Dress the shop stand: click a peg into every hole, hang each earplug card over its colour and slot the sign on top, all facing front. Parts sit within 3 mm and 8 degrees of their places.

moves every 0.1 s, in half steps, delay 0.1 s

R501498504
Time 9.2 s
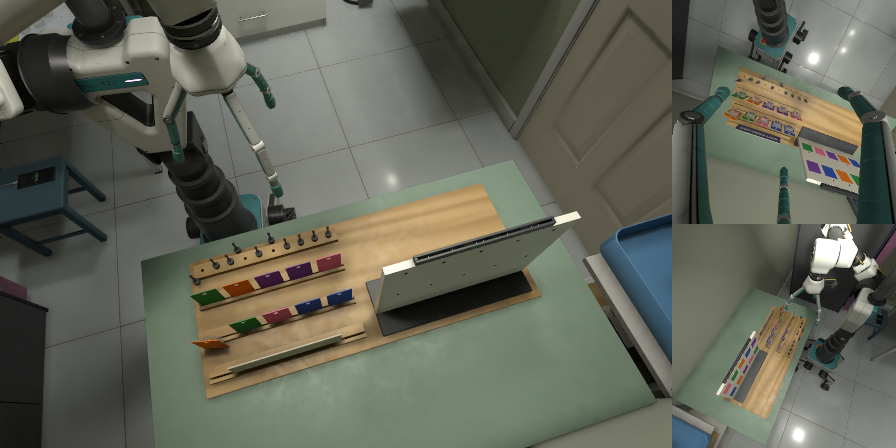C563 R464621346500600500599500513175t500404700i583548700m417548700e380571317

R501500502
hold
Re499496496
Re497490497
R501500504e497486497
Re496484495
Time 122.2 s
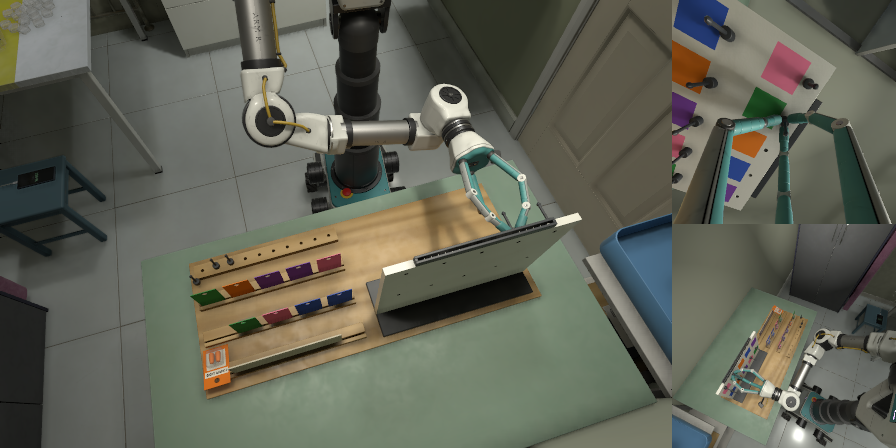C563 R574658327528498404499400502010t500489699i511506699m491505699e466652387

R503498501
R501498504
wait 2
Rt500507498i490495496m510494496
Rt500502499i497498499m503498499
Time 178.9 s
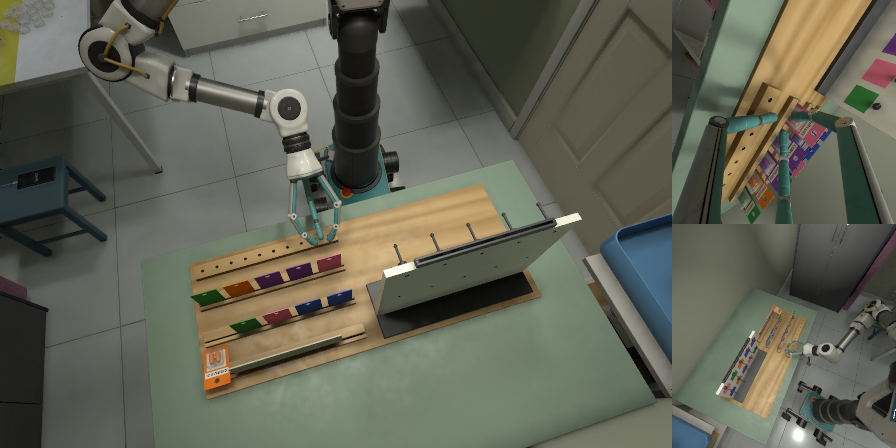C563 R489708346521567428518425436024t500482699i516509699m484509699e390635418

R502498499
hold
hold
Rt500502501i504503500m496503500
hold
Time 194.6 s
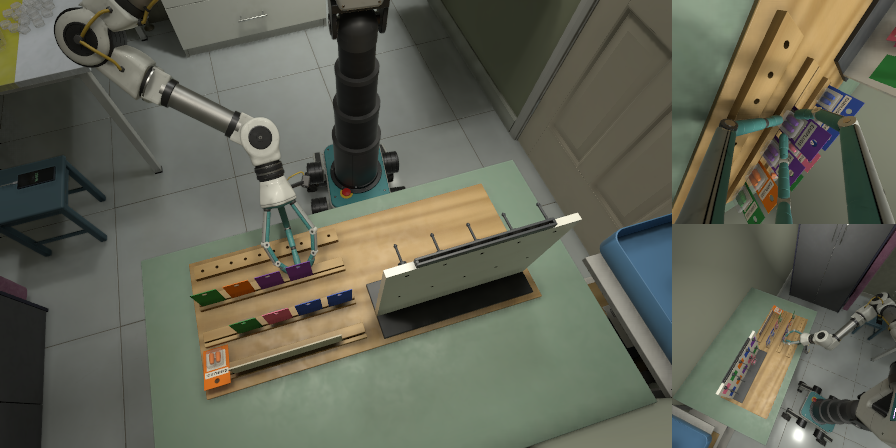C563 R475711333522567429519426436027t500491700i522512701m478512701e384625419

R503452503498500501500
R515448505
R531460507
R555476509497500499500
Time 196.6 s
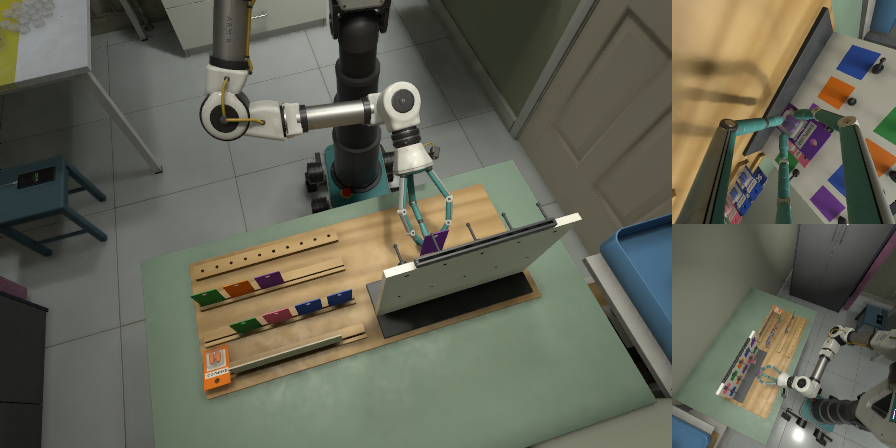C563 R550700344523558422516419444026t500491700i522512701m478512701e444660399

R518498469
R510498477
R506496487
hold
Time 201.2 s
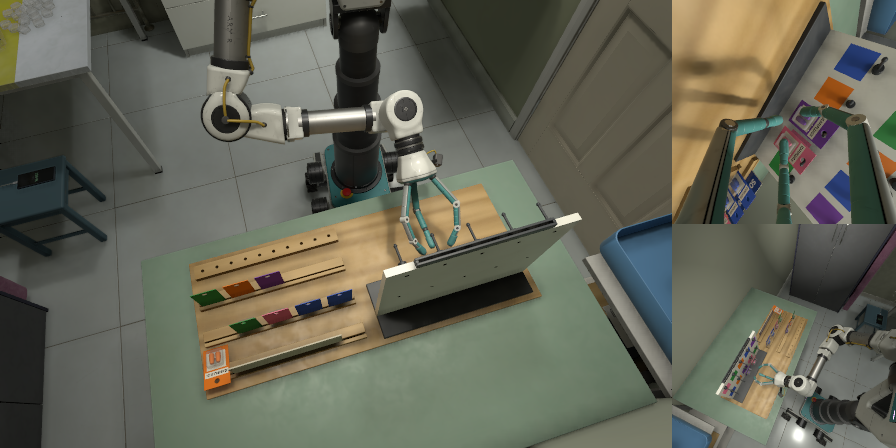C563 R546701340525557422517418445040t500491700i531517700m469518700e436658400

R367502504505502502500e371456526
R360504504e367446534
R358504503505502502500e368438540
R358504503505500502500e369430544
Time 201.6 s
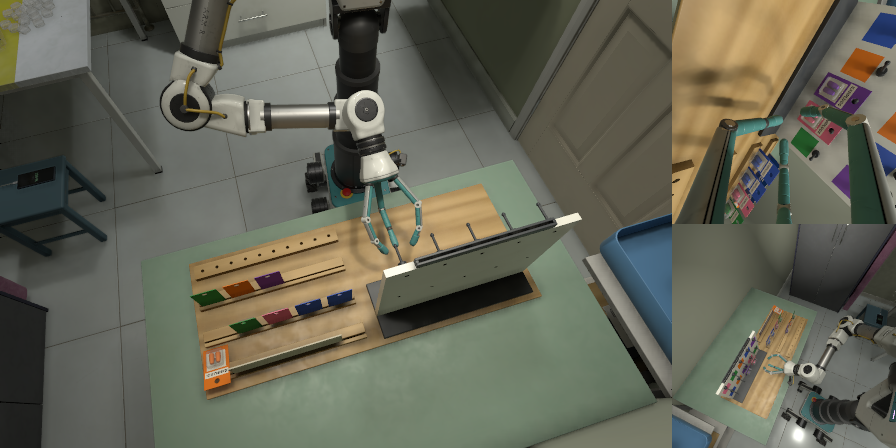C563 R524703341524560423517420443040t500491700i531517700m469518700e415650404

R358502503505500502500e373422549
R358502503505500502500e382414554
R358502503e387408558
R358504505505500502500e397404561
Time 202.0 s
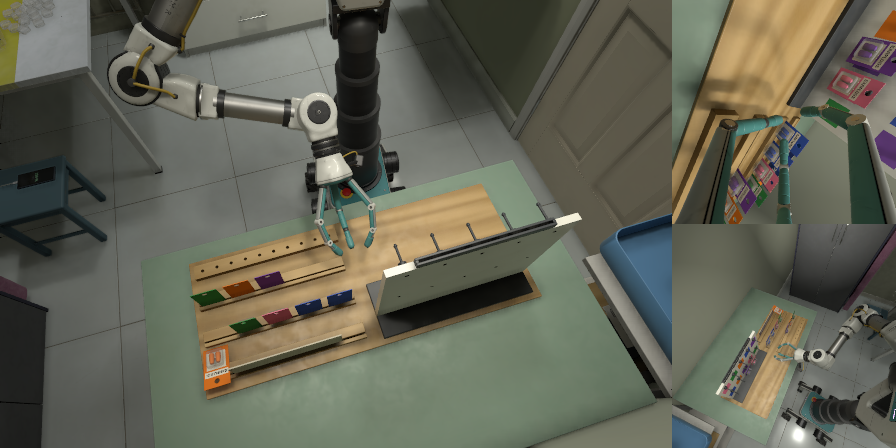C563 R499704341523562425518422440040t500491700i531517700m469518700e394637413

R358504505e407400564
R360502504505500502500
R362502504505500502500
R373504504
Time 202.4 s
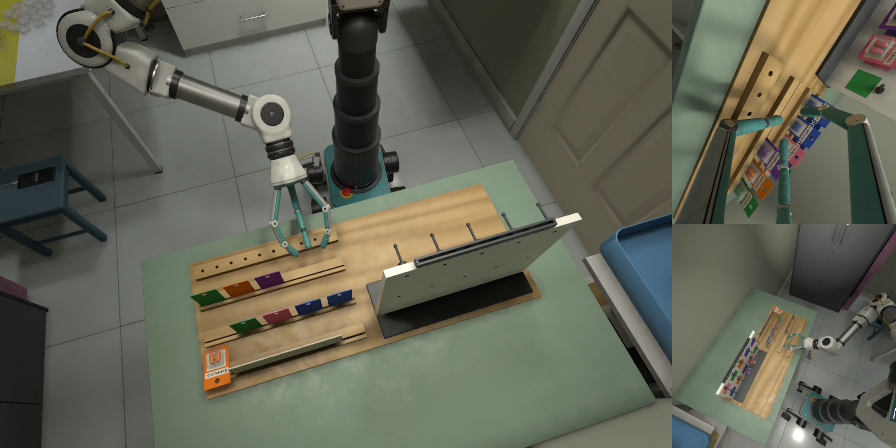C563 R475705341523565427519424438040t500491700i531517700m469518700e380620423

R392502503503500501500
R419504497503500501500
R452506486
R480508476503500501500
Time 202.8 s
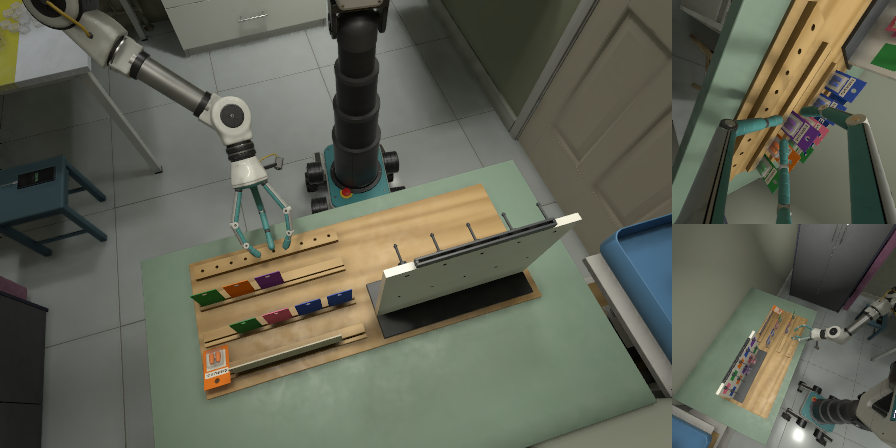C563 R457706341522566429520425437040t500491700i531517700m469518700e374610430

R497508471
R507508478
R506504487
hold
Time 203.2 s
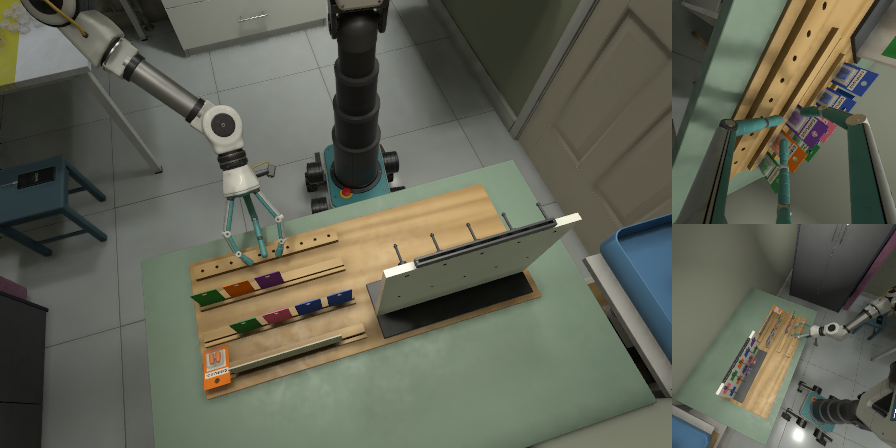C563 R456708337522567429520426436040t500491700i531517700m469518700e375612428

hold
hold
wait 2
R505500496
R508506486500502500500
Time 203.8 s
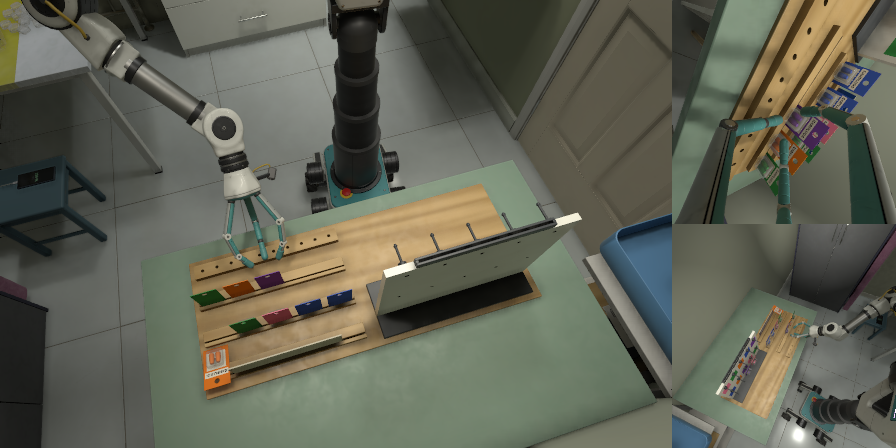C563 R456708336522567429520426436040t500491700i531517700m469518700e375612428

R513510472500504500500
R515514462
R515512462e516520475
R514508469e513512478
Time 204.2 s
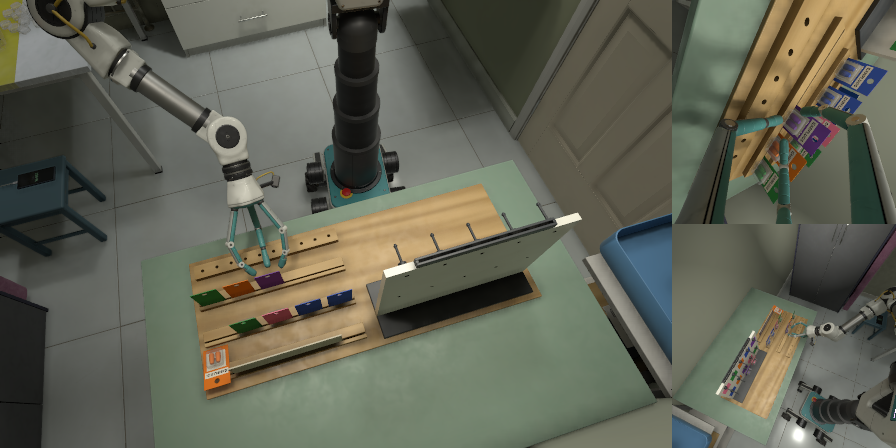C563 R458711331521567429519426436040t500491700i531517700m469518700e378616424

R508504482
hold
hold
hold
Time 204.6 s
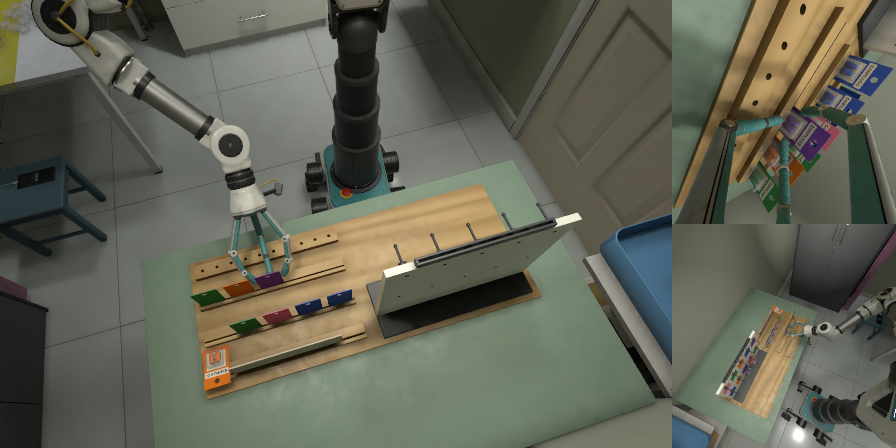C563 R459711328521567429519426436039t500491700i530517700m470517700e379617422

Ri498499500m502499500
Ri499499501m501499501
Ri499499501m501499501
Ri498499501m502499501
Ri497499500m503499500
Ri497499500m503499500
Ri497498500m503498500
Ri497498500m503498500
Ri497498500m503498500
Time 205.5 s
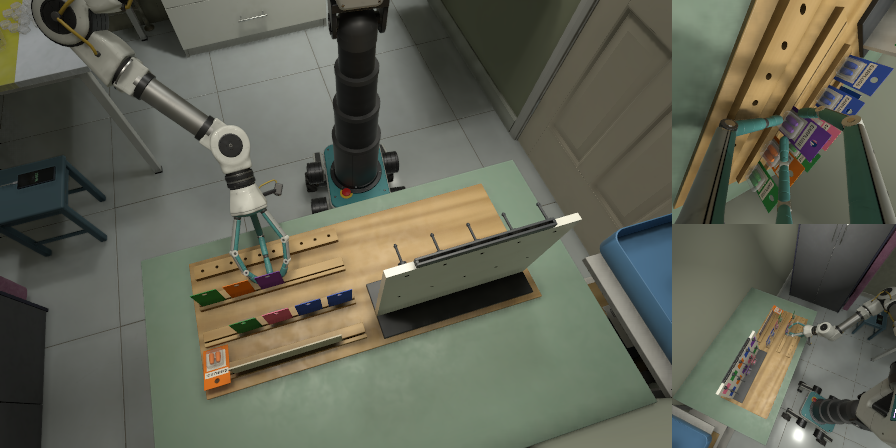C563 R459711328521567429519426436032t500491700i526515701m474515701e379617422

Ri497498500m503498500
Ri497498500m503498500
Ri497498500m503498500
Ri496498499m504498499
Rm504498499
R501492502i496499499
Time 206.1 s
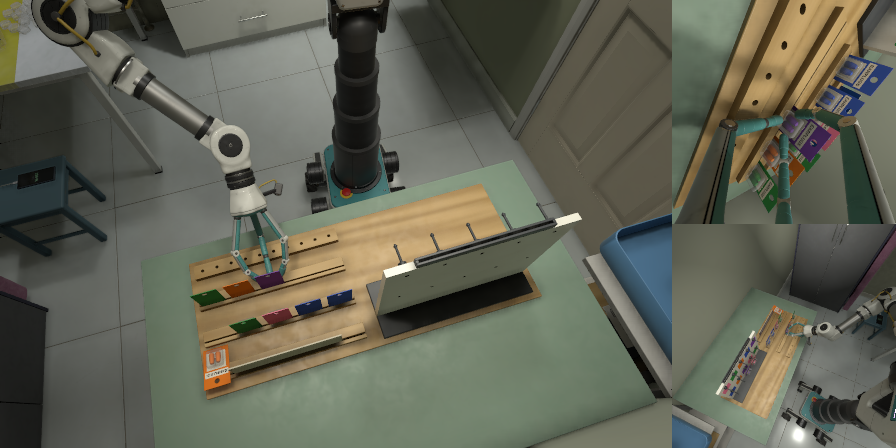C563 R459711328521567429519426436027t500491700i522512701m478512701e379617422

R501484502m504499499
R503468501
R505450502498500501500
R517440504
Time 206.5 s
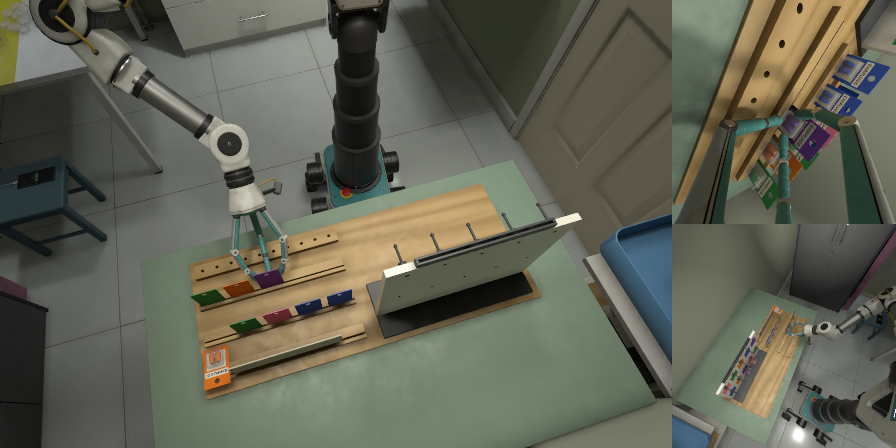C563 R459709328521567429519426435026t500491700i522512700m478512700e378615423

R534442506497500499500
R559446509496500500500
R583446511495500498500
R604442514493500498500e528532461
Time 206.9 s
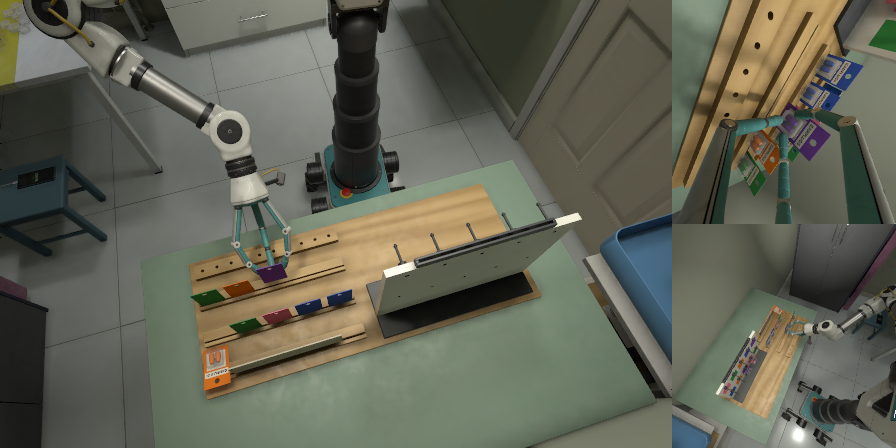C563 R465699329521566428518425437026t500491700i522512700m478512700e379616421

R615438514
R620436516493498498500
R622436515
R620436516493498498500e561548440
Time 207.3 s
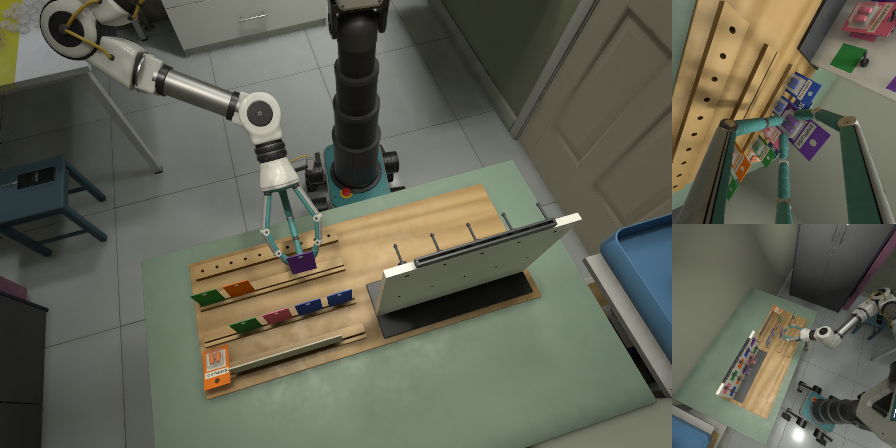C563 R484689331522563426518422439026t500491700i522512700m478512700e387623412

R620434516493500498500e571548434
R618438517493500498500
R615438516
R604444514495498498500
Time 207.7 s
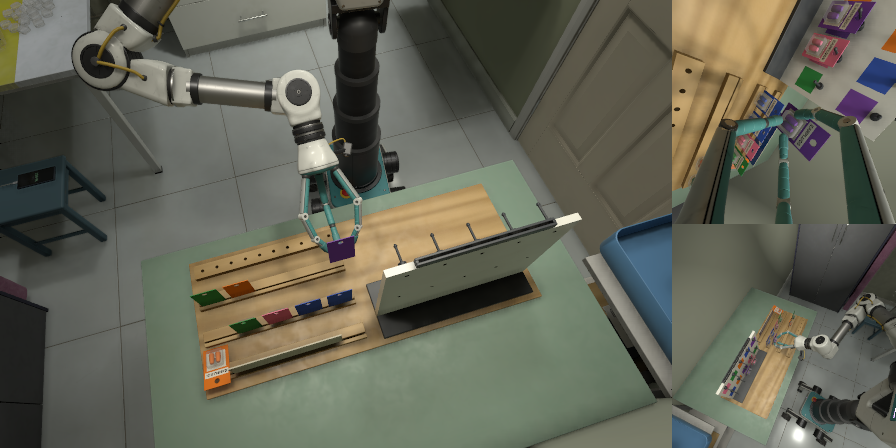C563 R503679333523560424517420442026t500491700i522512700m478512700e400633401

R588452511e569526452
R566466500496500500500e551514461
R547476482496500500500
R529488470
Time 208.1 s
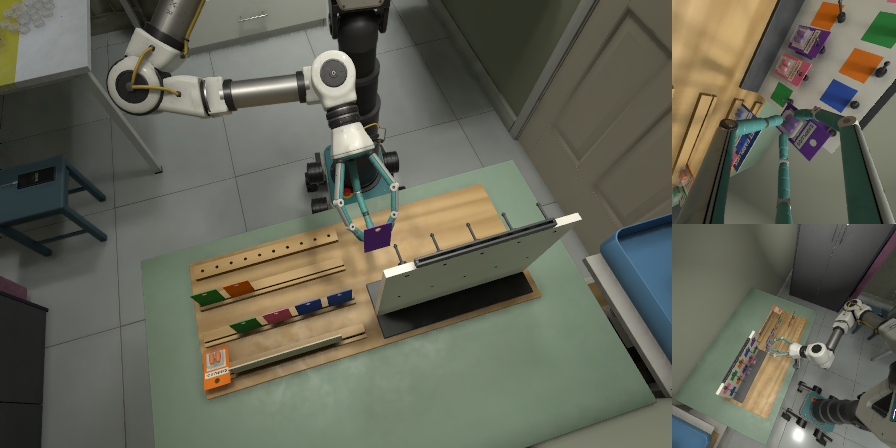C563 R518671334524558422517419444026t500491700i522512700m478512700e412637393

R518494468
R510498477
hold
R503498497
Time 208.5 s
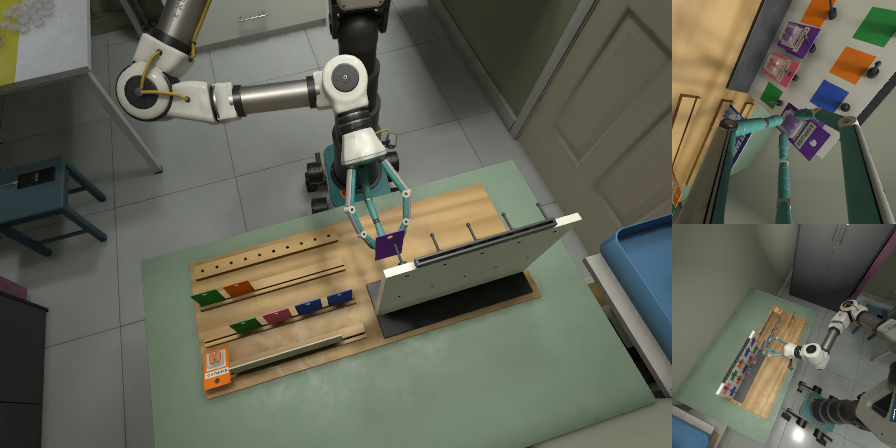C563 R521670329524557422517418445026t500491700i522512700m478512700e414636391

hold
hold
hold
hold
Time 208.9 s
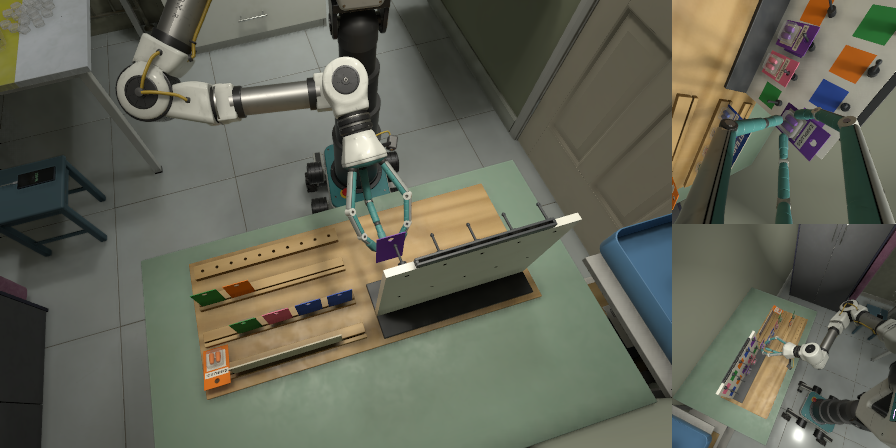C563 R521670328524557422517418445026t500491700i522512700m478512700e414636391

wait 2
R505496496498498501500
R507494491
R511494483496496501500
R510496481
R509496479
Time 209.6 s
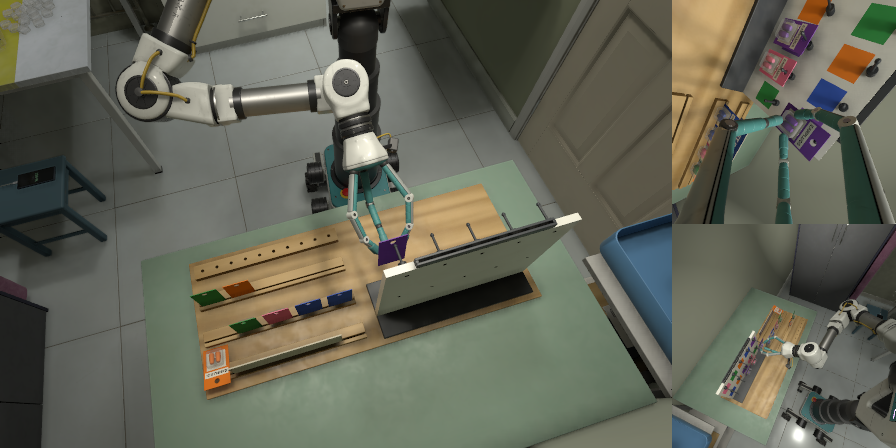C563 R522670326525556421518417447026t500491700i522512700m478512700e414636390

R508498477
R508498477
R509500479
R507502484
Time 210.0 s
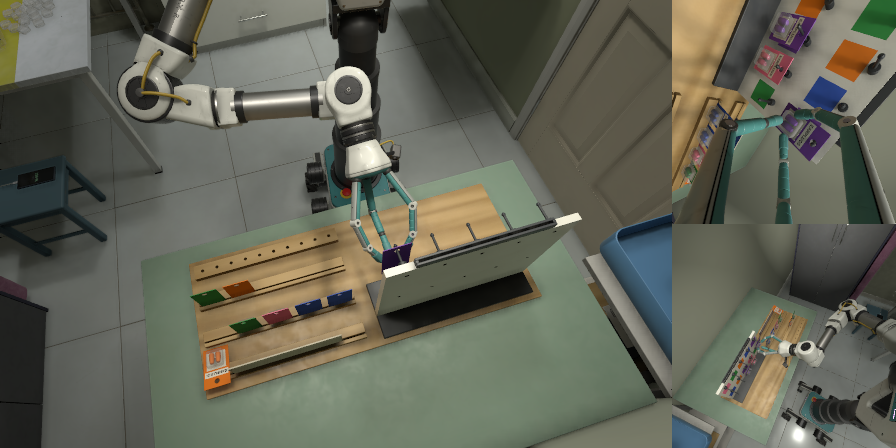C563 R523670322526556421518417447026t500491700i522512700m478512700e416635389

R505504492
hold
hold
hold
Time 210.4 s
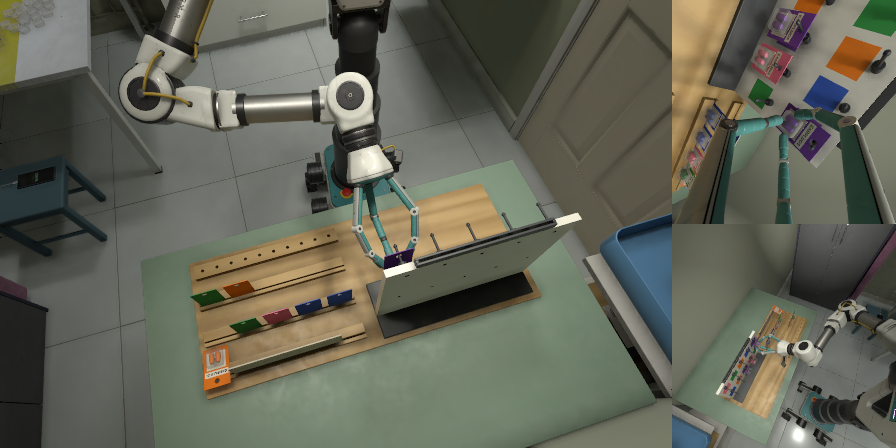C563 R523671320526556421518417447026t500491700i522512700m478512700e416636389

Ri503501500m497501500
hold
Ri502501500m498501500
Ri502502500m498502500
hold
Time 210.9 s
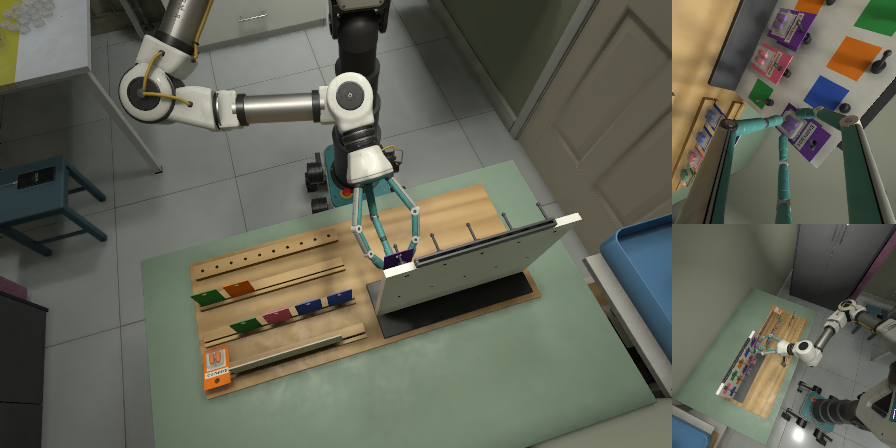C563 R523671320526556421518417447030t500491700i525514701m475513700e416636389

Ri501501499m499501499
Ri501501499m499501499
Rm498501500
Ri502502500m498502500
Ri503502500m498502500
Rm498502500
Ri503501500m497501500
Ri502501500m497501500
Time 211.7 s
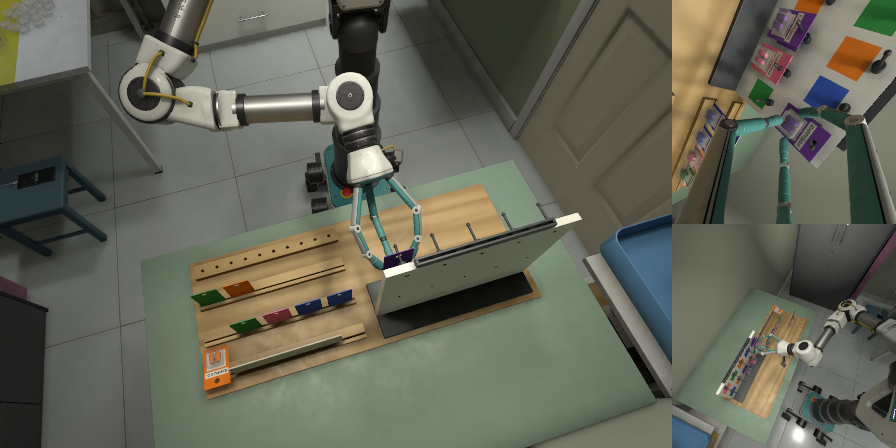C563 R523671320526556421518417447038t500491700i530517700m471517700e416636389

hold
R501498508e493494498
R498498516e490494502
R493498533e484496508
R487498550
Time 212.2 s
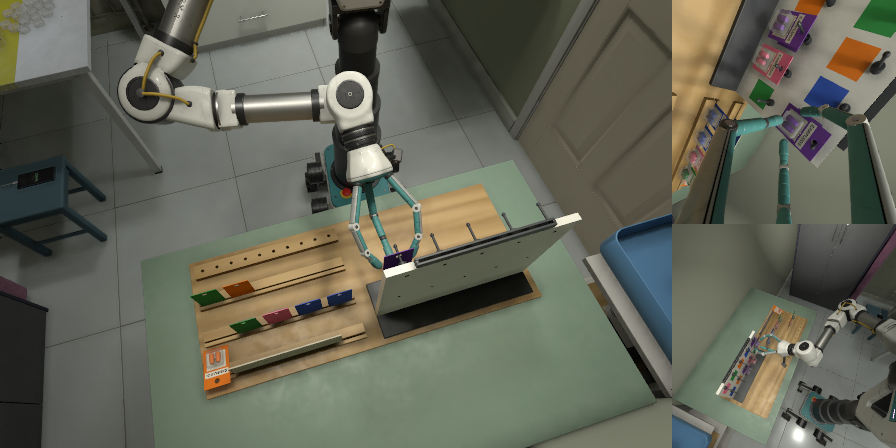C563 R523671322525556421518417447040t500491700i531518700m469518700e415635389

R479502557502500499500
R466508550503502501500
R448518533503502501500
R424528521503502501500
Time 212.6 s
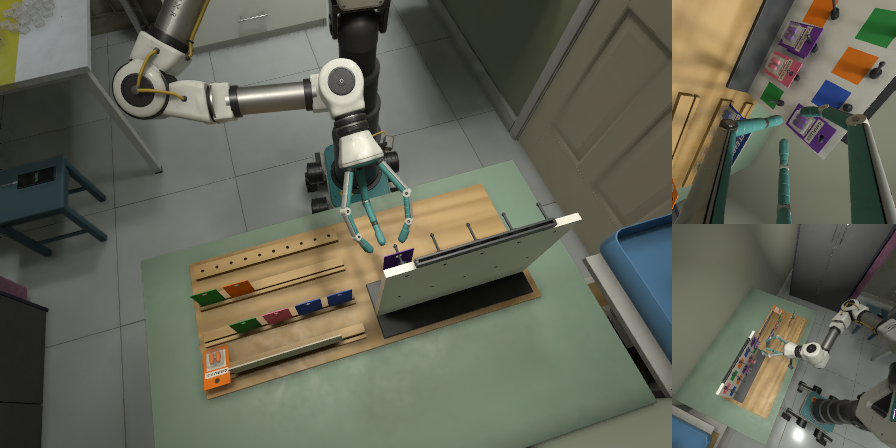C563 R517672330525557422518418446040t500491700i531518700m469518700e410636394

R404538513504500500500e406458562
R389544513505500502500
R382548511505500502500
R378550512505502502500
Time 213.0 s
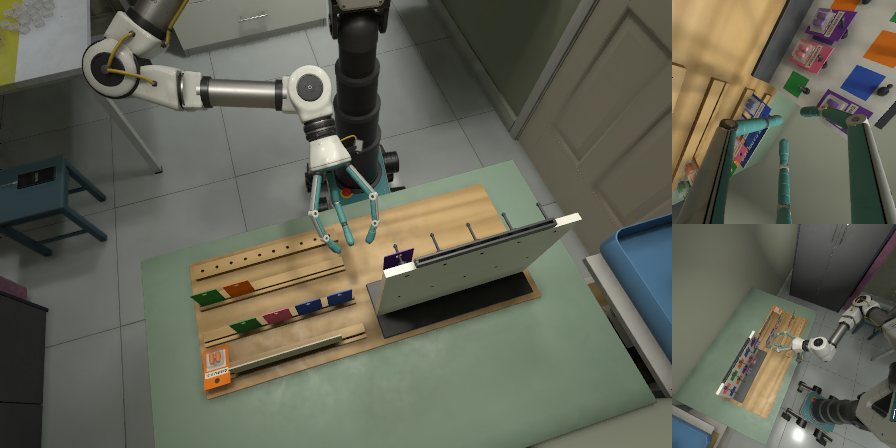C563 R500680332524559423519420444040t500491700i531518700m469518700e395629405

R378548512504502500500
R378550512505502502500e421428578
R378550512505500502500
R378550511505500502500
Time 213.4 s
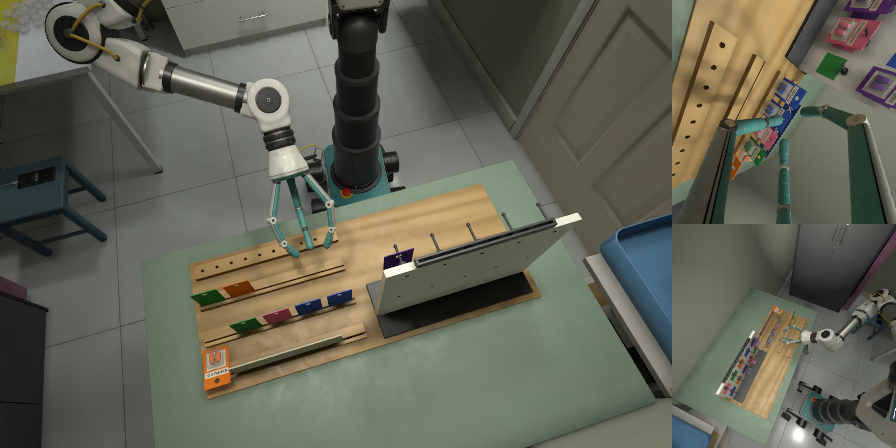C563 R479689334523562425519421441040t500491700i531518700m469517700e381619418

R378550511505500502500
R378548511504502500500
R380548512505502502500
R383548513505502502500
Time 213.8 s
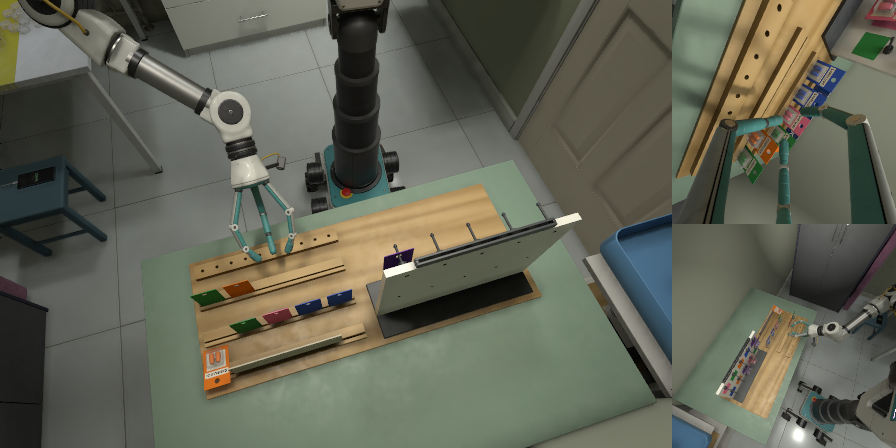C563 R458698335522564427519423439040t500491700i531518700m469517700e374608428

R395542510505500502500
R411536508504500500500
R436528501504500500500
R465522488
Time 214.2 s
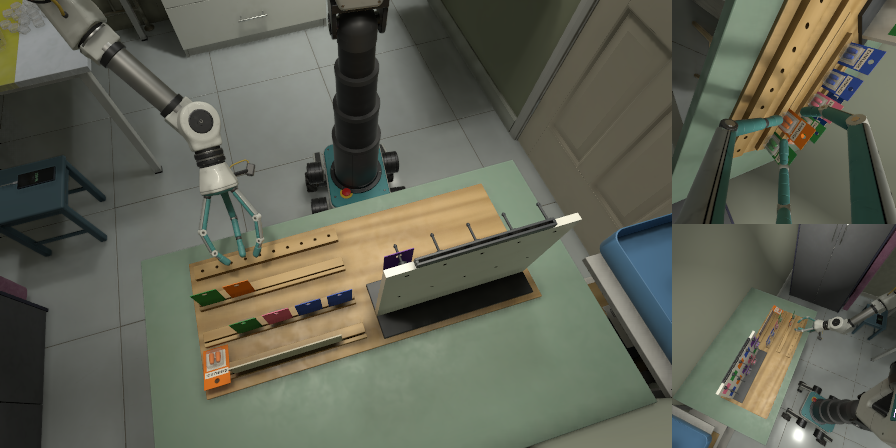C563 R441705337522566428519425437040t500491700i531518700m469517700e371602434

R489516476
R503512473
R507506478
hold
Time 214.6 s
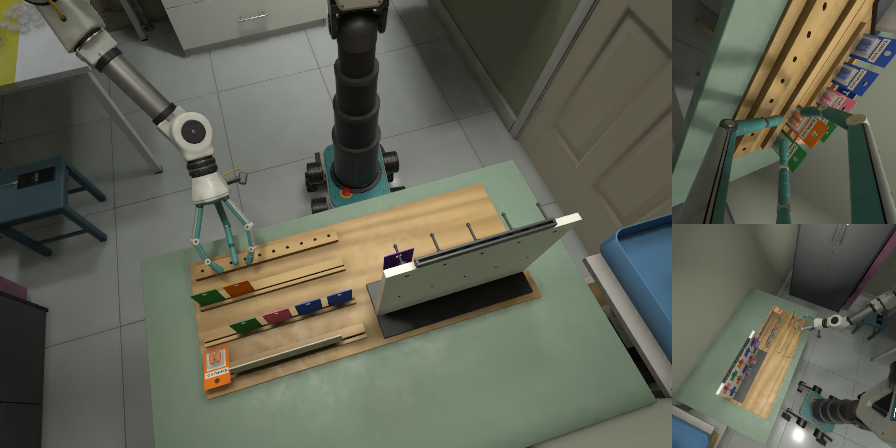C563 R440708333522567429519426436040t500491700i531518700m469517700e372604432

hold
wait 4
R504496500
hold
hold
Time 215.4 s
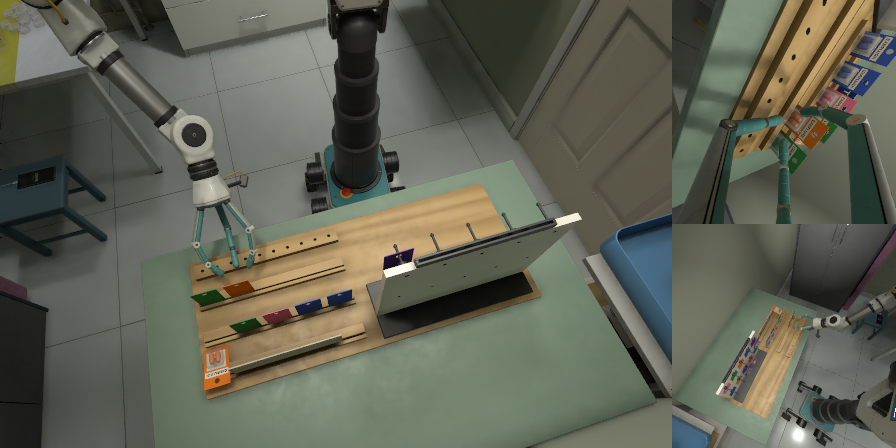C563 R440708332521567429519426436040t500491700i531518700m469517700e372605432

hold
R504500494
R507504484
R512510470500502500500
R515514460e515524471
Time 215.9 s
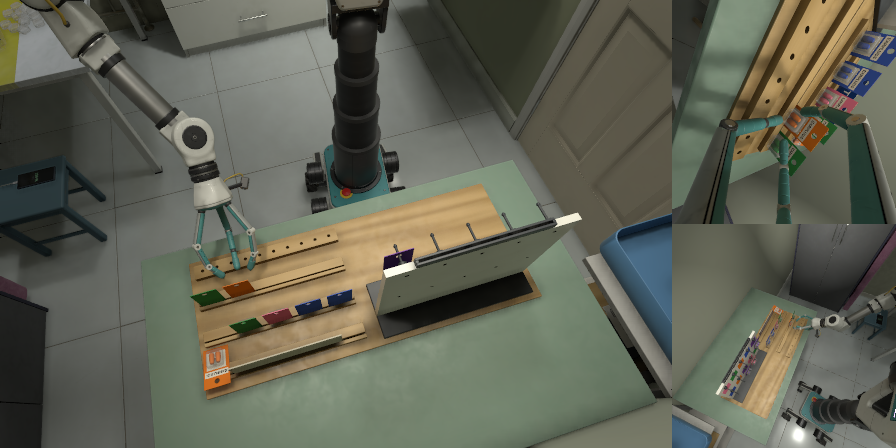C563 R441709330521567429519426436040t500491700i531518700m469517700e373607430

R515512462
R512508470
R509502484
R503498492
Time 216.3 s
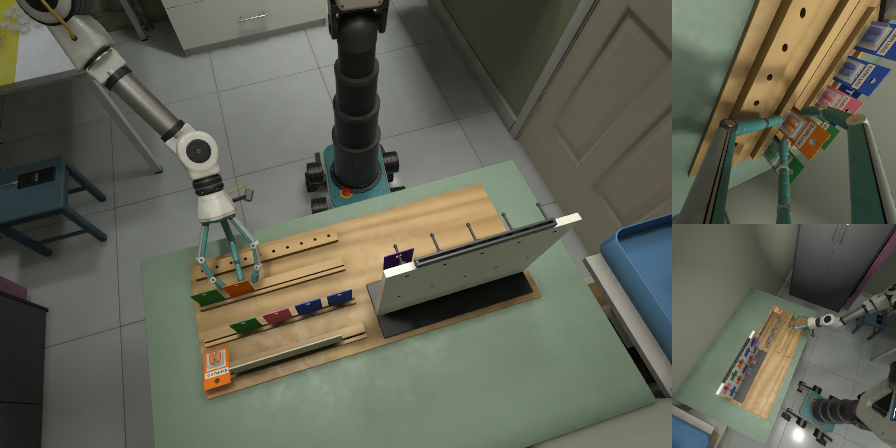C563 R443711324521567429519426436040t500491700i531518700m469517700e375610426

hold
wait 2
Ri499499501m502499501
hold
Ri498499501
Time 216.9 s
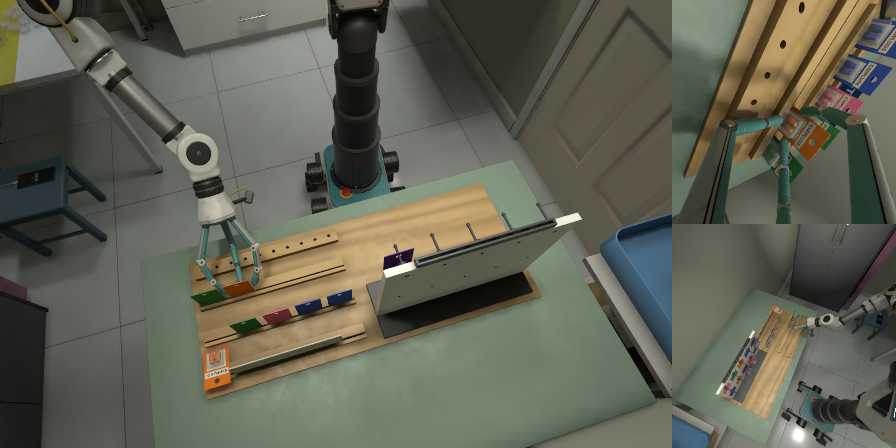C563 R443711323521567429519426436039t500491700i530517700m470517700e375610426

Ri497499500m503499500
Ri497499500m503499500
Ri497498500m503498500
Ri497498500m503498500
Ri497498500m503498500
Ri497498500m503498500
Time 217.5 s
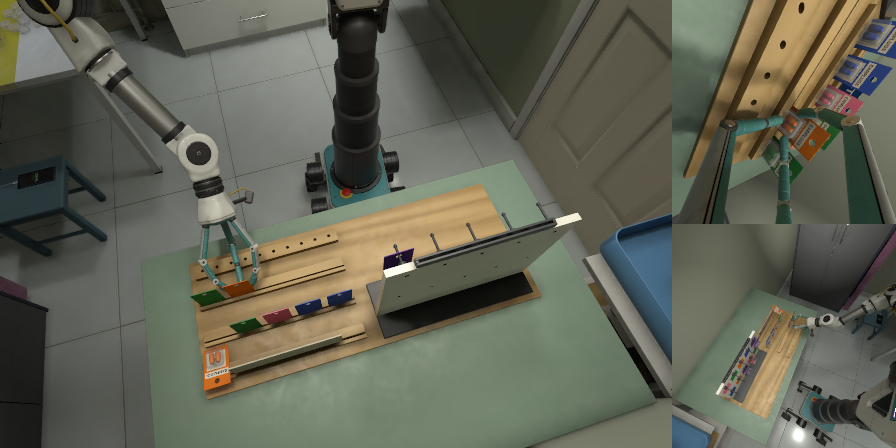C563 R443711323521567429519426436030t500491700i524514701m476514701e375610426

Ri497498500m503498500
Ri497498500m503498500
Ri497498500m503498500
Ri496498499m504498499
hold
R503492501m504499499
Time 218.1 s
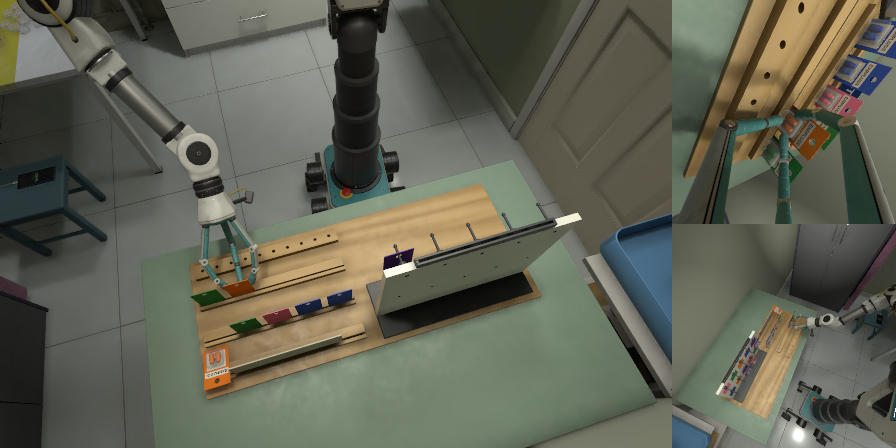C563 R443711323521567429519426436027t500491700i522512701m478512701e375610426

R503484503
R503468503
R503452503i496500499
R514448503
